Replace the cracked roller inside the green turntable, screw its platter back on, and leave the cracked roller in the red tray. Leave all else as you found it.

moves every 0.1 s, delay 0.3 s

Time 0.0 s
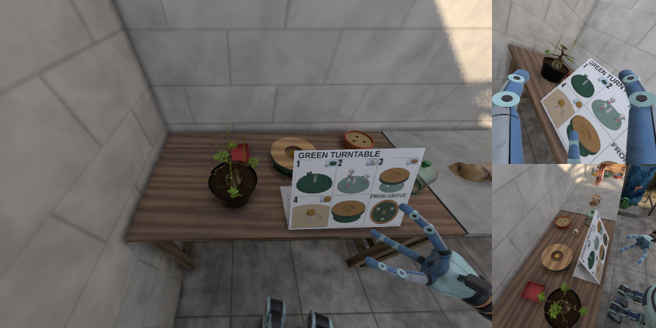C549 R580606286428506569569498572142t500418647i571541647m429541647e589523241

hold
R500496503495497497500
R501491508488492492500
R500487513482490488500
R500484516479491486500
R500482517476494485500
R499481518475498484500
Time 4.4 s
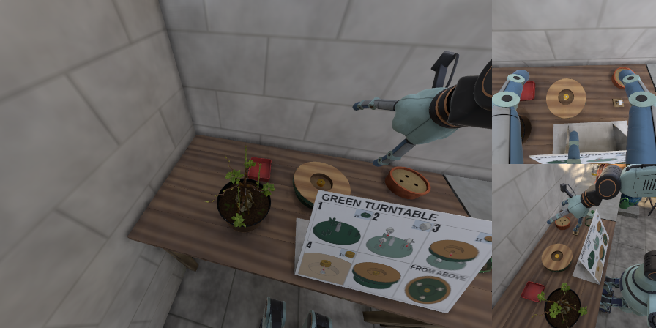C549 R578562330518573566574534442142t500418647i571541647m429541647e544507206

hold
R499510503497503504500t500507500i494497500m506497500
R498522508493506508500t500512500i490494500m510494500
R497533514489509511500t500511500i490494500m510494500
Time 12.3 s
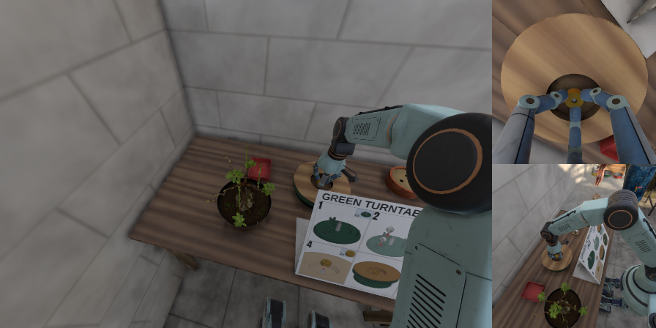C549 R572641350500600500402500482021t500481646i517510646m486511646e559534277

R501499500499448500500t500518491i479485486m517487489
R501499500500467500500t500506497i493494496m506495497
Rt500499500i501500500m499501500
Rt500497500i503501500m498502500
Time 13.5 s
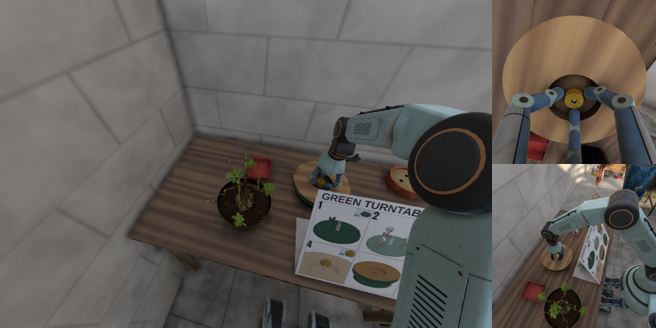C549 R572641350500600500464500407038t500473646i523513647m477514646e559534277

R500500500500556500500
R500500500500555500500
R500500500500555500500
R500500500500556501500
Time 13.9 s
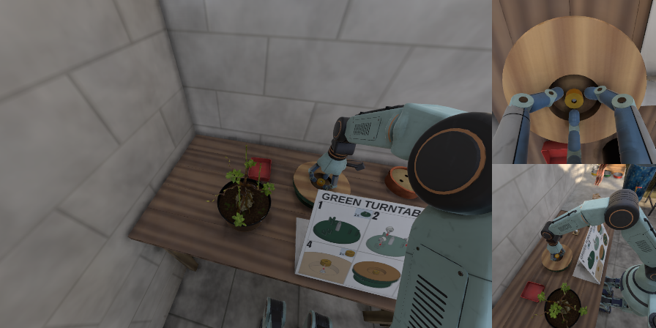C549 R572641350500600500421500439038t500473646i523514647m477514646e559534277

R500500500500556501500
R500500500500556500500
R500500500500556500500
R500500500500556500500
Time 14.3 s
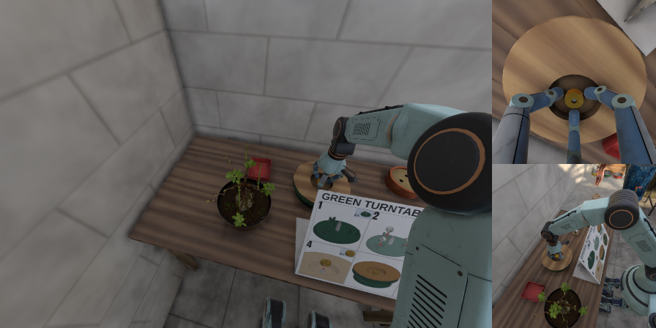C549 R572641350500600500402500517038t500473646i523514647m477514646e559534277

R500500500500556500500
R500500500501555500500
R500500500501555500500
R500500500500556501500
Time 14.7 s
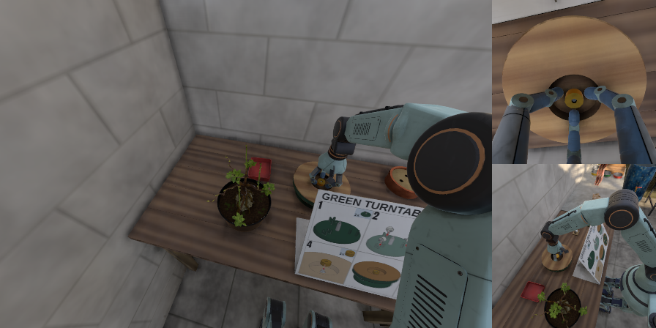C549 R572641350500600500457500590038t500473646i523514647m477514646e559534277

R500500500500556501500
R500500500500556500500
R500500500500555500500
R500500500501556500500
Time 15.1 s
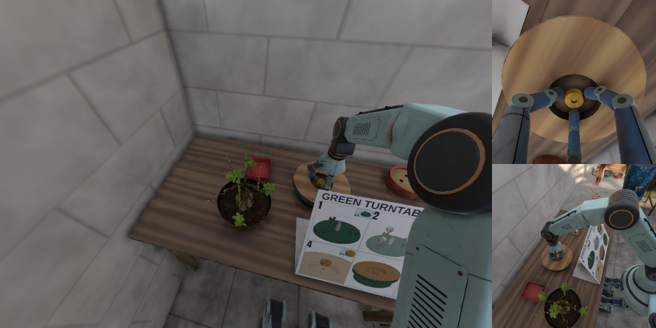C549 R572641350500600500527500596038t500473646i523514647m477514646e559534277

R500500500501556500500
R500500500500556500500
R500500500500556500500
R500500500501556500500
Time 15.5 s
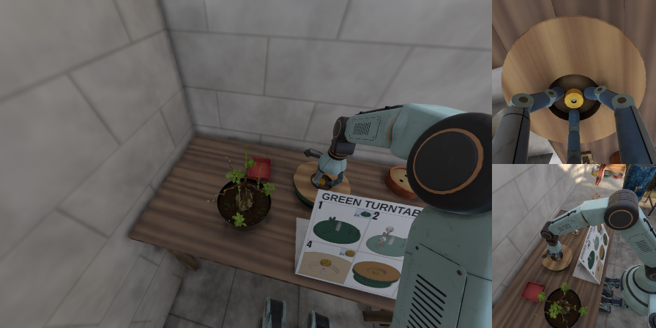C549 R572641350500600500590500544038t500473646i523514647m477514646e559534277

R500500500501556500500t500505500i496497500m503498500
R500500500500556501500
R500500500500556501500t500505500i496498500m503498500
R500500500500556500500t500505500i496498500m504498500
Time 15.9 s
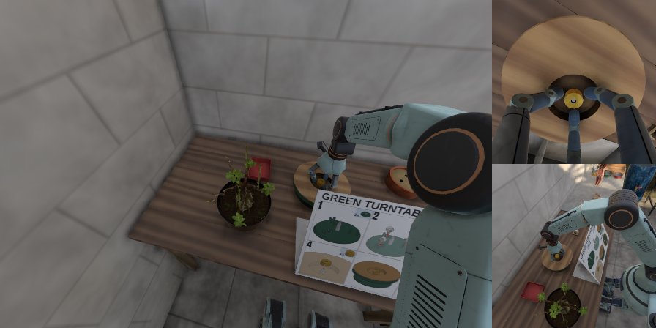C549 R572641350500600500593500463038t500473646i523514647m477514646e559534277

R500500500500552500500t500505500i496498500
R500500500500533500500t500505500i496497500m504498500
Rt500499500i499500500m504497500
Rt500505498i493497497m505497498
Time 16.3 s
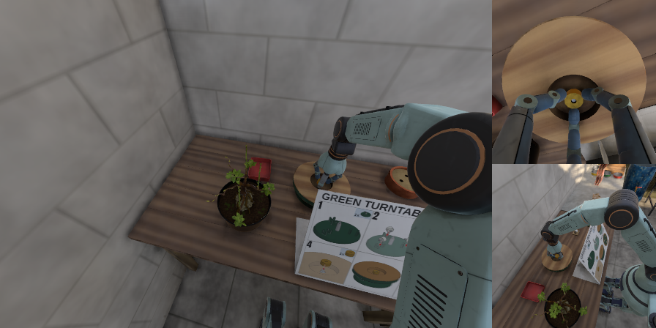C549 R572641350500600500524500403027t500479647i519511647m480512646e559534277

Rt500515493i482490490m516491491
Rt500519491i478488487m520489488
hold
R500500500500496500500t500519490i477487486m521488487
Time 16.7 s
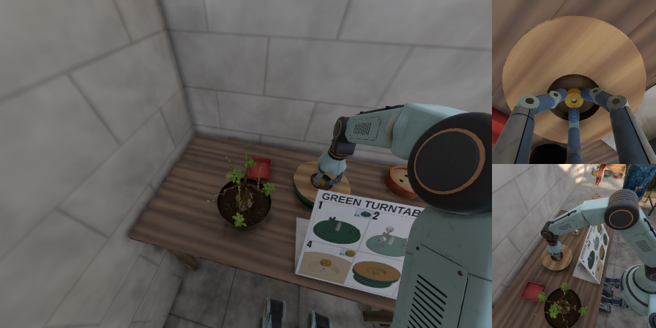C549 R572641350500600500506500400023t500480647i517510647m483510646e559534277

R500500500500477500500t500518491i478487487m520489488
R500499499500456500500t500516492i480487488m519490489
R500499499500447500500t500515493i482488489m518492490
R500500500500444499500t500514494i484489491m516493492
R501499500500445499500t500513494i485489491
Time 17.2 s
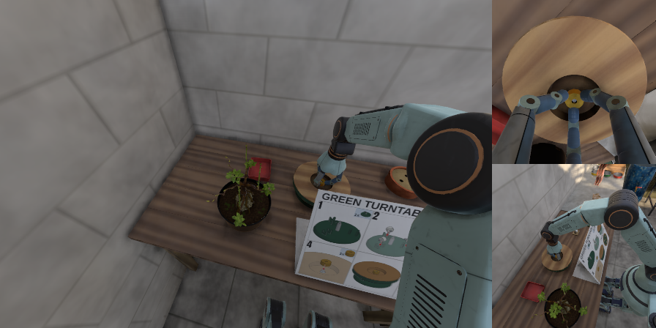C549 R572641350500600500529500404022t500481646i516510646m483509646e559534277

R501499500500444500500m515494493
R501500500499444500500t500512495i486490492
R500499500500444500500m514494493
R500499500500444500500i487490493
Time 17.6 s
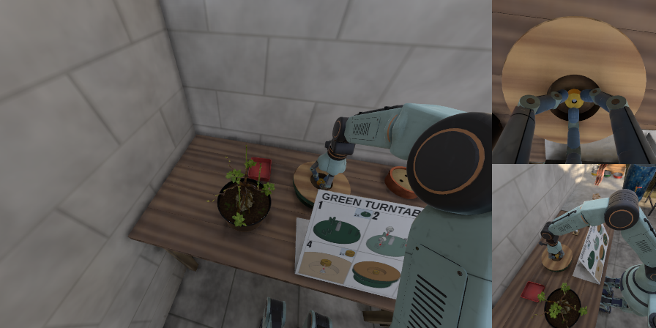C549 R572641350500600500585500448022t500481646i517510646m482509646e559534277

R501500500500444500500
R500500500500444500500t500512495m514495494
R500500500500445500500m513495494
R500500501499445499500
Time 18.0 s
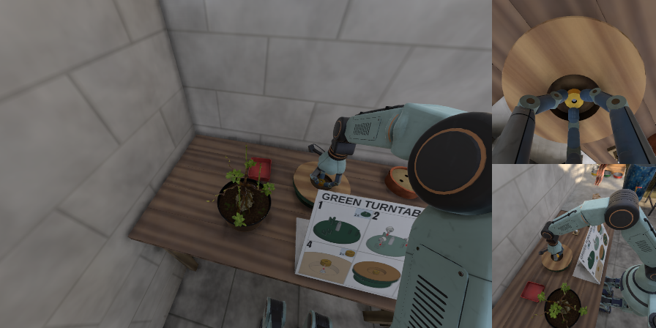C549 R572641350500600500596500528023t500481647i517510646m483509646e559534277

R500500501499444499500t500511495
R500500500500443500500
R500500500500445500500
R500500500500445500500
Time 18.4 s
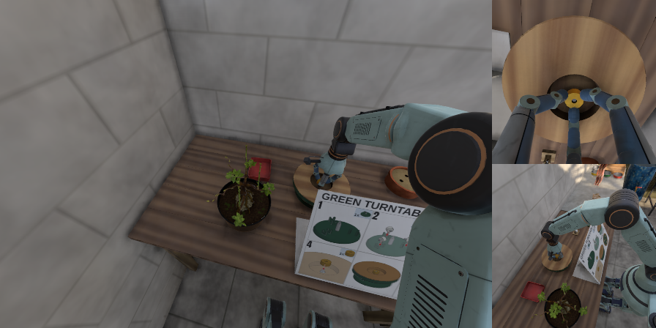C549 R572641350500600500533500594023t500481647i517509647m483510646e559534277

R500500501500444500500
R500499500500444499500
R500499500500444499500
R500500500500444500500
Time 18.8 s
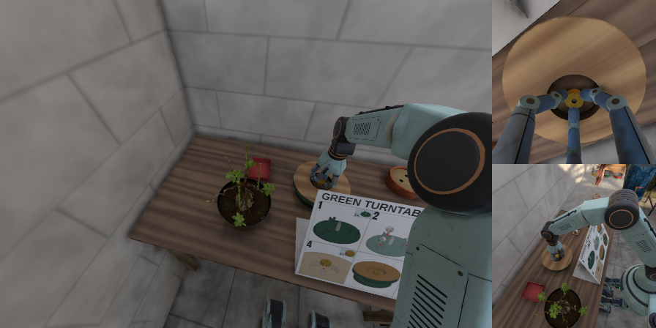C549 R572641350500600500462500592023t500481647i517510647m483510646e559534277

R500500500500444500500
R500500500500444499500
R500499500500445499500
R500499500499444500500
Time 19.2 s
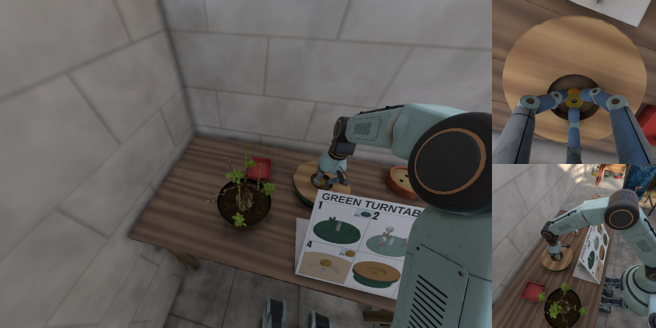C549 R572641350500600500406500534023t500481647i517509647m483510646e559534277

R500500500499444500500
R500500500500443500500
R500499499501447500500t500509497i490492495m510496496
R500499500500468500500t500503499i497497499m504499499
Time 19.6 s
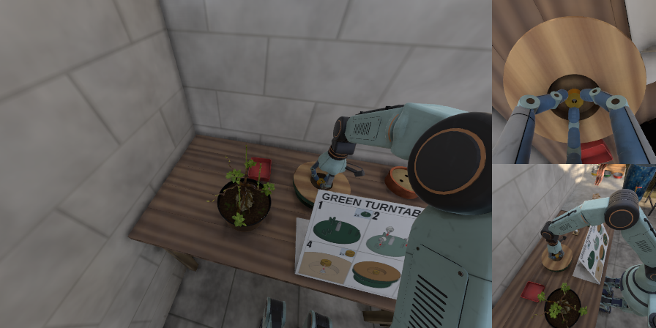C549 R572641350500600500412500453023t500481647i517510647m483510646e559534277

R500500500500488500500t500499500i501501500m499501500
Rt500497500i503502500m497502500
Rt500495500i504502500m496503500
Rt500493500i506503500m494504500
